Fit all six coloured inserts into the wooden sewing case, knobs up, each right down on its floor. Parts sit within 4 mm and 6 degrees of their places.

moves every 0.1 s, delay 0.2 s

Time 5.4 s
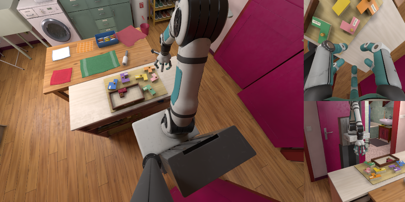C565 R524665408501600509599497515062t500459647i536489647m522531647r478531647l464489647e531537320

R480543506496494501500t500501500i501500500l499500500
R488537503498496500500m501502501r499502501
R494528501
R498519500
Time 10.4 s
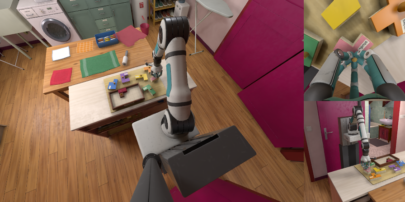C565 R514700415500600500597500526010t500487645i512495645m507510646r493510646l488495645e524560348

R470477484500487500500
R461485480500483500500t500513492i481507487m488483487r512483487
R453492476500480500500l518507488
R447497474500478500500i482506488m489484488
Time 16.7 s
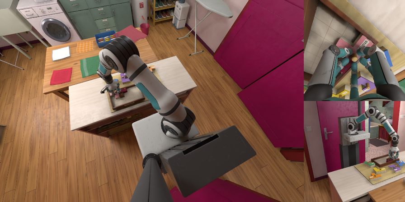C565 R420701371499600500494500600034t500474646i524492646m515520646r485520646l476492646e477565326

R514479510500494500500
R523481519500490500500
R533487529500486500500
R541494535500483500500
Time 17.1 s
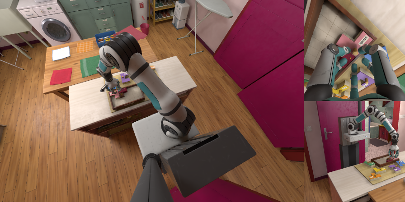C565 R423694373500600500490500600042t500471647i528491647m517524647r483523647l472491647e480561326

R546498539500480500500
R548499541500479499500
R549499542500479499500
R549499542500479500500
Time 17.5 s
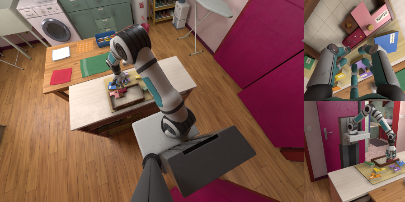C565 R439691387499600500467500594043t500471647i528491647m517524647r483524647l472491647e489559332

R548499541501479500500
R547499540501479500500
R543502537501481499500
R537506532500483499500
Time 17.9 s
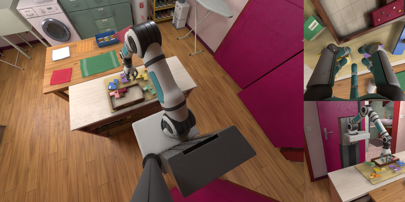C565 R459691405499600500439500580043t500471647i528491647m517524647r483524647l472491647e498560340

R526508522500488500500
R517509513501493500500
R509507506
R503505501
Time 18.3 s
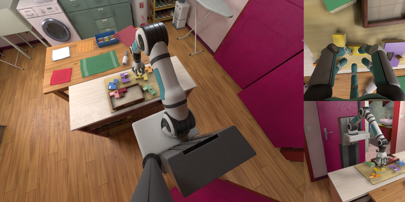C565 R474694419500600499422500563043t500471647i528491647m517524647r483524647l472491647e505565347

R501502500500500500500
hold
hold
R500498499
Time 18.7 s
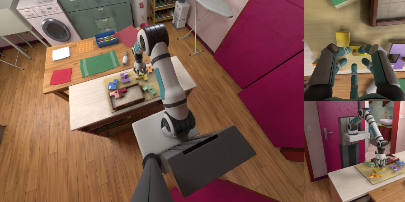C565 R476696420500600500420500560043t500471647i528491647m517524647r483524647l472491647e506567349

hold
hold
hold
R501503500t500504500i497501500m498497500r502497500l503501500
R500507500t500508500i493502500m496494500r505494500l507502500
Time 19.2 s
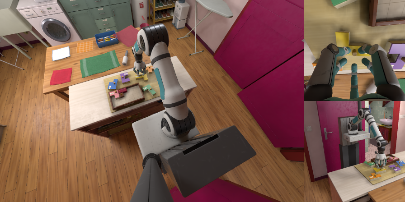C565 R476696420500600500420500560043t500471647i528491647m517524647r483524647l472491647e506567349

R500511499t500510500i490503500m494492500r506492500l510503500
R500513499t500511500i489503500m493491500r507490500l511504500
R501512499t500506500m496495500r504495500l508502500
R501508499t500506499m496495499r504495499l506502499
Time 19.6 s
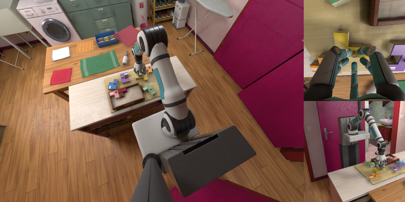C565 R476700420500600500420500560027t500479647i521493647m513518647r487518647l479493647e505569350

R501504499i496502498m497496498r503496498l504501498
Rt500509495i488504493m492489493r508489493l512504493
Rt500513492i482506488m489485488r512484488l518506488
Rt500512493i484505490m490486490r510485489l516505490
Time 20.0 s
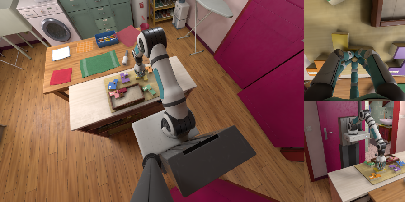C565 R476703420500600500420500560013t500486646i514495646m509512646r491512647l486495646e504571351

Rt500509495i488504493m492489493r508488492l512504493
R501495499t500510494i487504492m492489492r509487491l513505492
R501489499
R501482498500501500500
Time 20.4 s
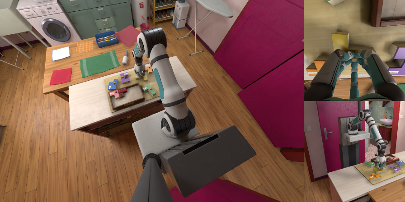C565 R476703420500600500420500560011t500487646i513496645m508511645r492511646l488496645e504571351

R501477497500504500500
R500476493500510500500
R499479487500517500500t500512493i485505490m491487490r510485489l515505490
R498487481500525500500t500513492i483506489m489485489r511484488l517506489
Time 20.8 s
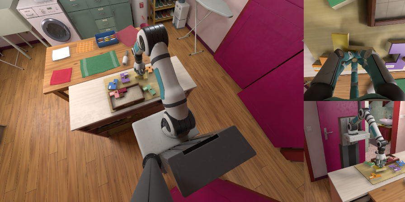C565 R476696420500600500423500564010t500487645i513496645m508511645r492511646l488496645e505567349

R498495475500533500500t500515491i481506487m488484487r512482486l519507487
R498499470500541500500
R497499466500546500500
R496498464499548500500i481506488
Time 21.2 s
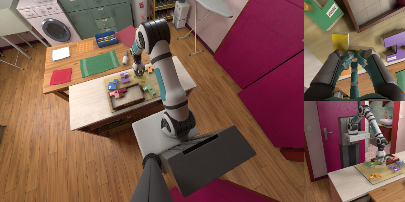C565 R474692411500600500455500589010t500487645i512496645m508511645r492511646l488496645e506560343

R497499464499549500500
R497499465500549500500
R497499465500549500500
R497499465500549500500
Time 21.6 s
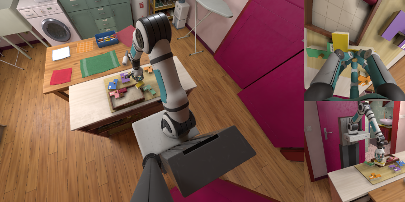C565 R472692396500600500524500597010t500487645i512496645m508511645r492511646l488496645e505554337

R497499465500549500500t500514492i482505488m489484488l518506488
R497499465500548501500
R497499465500547501500
R497499466499547500500i483505489m490485489r511483487l517506489
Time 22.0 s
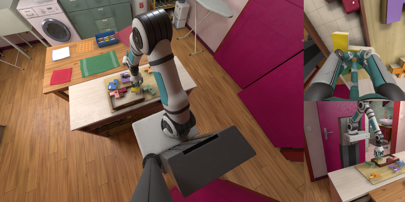C565 R470692381500600500582499558010t500487645i512496645m508511645r492511646l488496645e504548330

R497498466499547500500
R497499469500543500500t500513492r511484488l516506489
R498499473500538500500
R499499479500530500500i484505490m490486490r510484488l516506490
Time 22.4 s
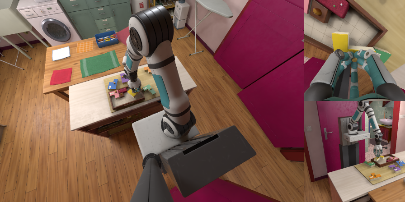C565 R469691367500600500600500493010t500487646i512496645m508511645r492511646l488496645e503544323

R500499485500521500500
R500499490500513500500
R500499494499507501500
Rm491486490
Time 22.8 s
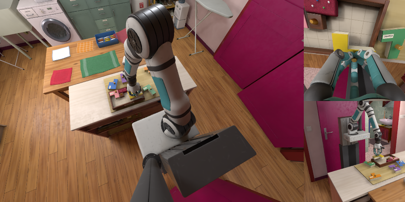C565 R468692359500600500589500455010t500487646i512496645m508511645r492511646l488496645e502542319

R501499500500501500500t500512492i485505490
hold
hold
Rt500513492i483505489m490485489l517506489
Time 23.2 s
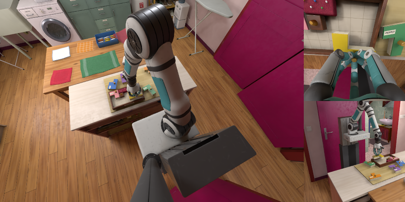C565 R467692358500600500587500451010t500487645i512496645m508511645r492511646l488496645e502542318

Rt500514491i482505488m489484488r512482486l518507488
Rt500515491
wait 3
R501499499500499501500
R501500499
R502503499501499502500
R502507500
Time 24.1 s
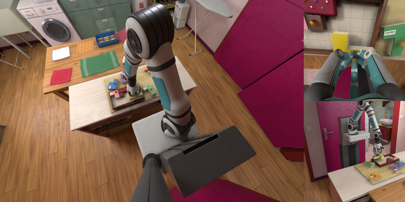C565 R467692358500600500588500452010t500487645i512496645m508511645r492511646l488496645e502542318

R502510499
R501512499
R501512499
R502511499
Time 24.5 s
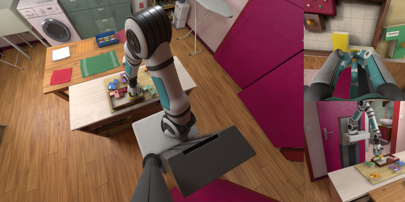C565 R468695358498600500588502453010t500487645i512496645m508511645r492511646l488496645e501543320

R502510499
R502507499
R502503499
R502500499t500514492i483505489r511482487
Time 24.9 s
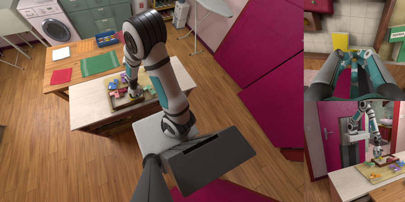C565 R468701358498600500588502453010t500487645i512496645m508511645r492511646l488496645e498546323

hold
hold
Rt500511494i487504492m492488492r508487491l513505492
R501499499t500504498i495501497m497496497r503495497l505502497
Rt500499500i501500500m500501500r500501500l499500500
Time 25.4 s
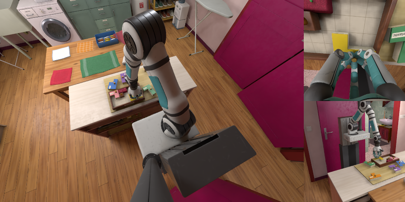C565 R468701358498600500588502453011t500487646i513495645m508511645r492511646l487495645e498547323

hold
Rt500499500m501500500r499500500
Ri500500499m500500499r499500500l499500500
Rt500497499i502499499m502502499r498502499l497499499
Rt500492500i507497500m505506500r495506500l492498500
R501497500t500488500i512496501m507510501r493509500l489497501
R501495500t500488501i512496502m507510502r493510501l488496502
R502489500i508498501
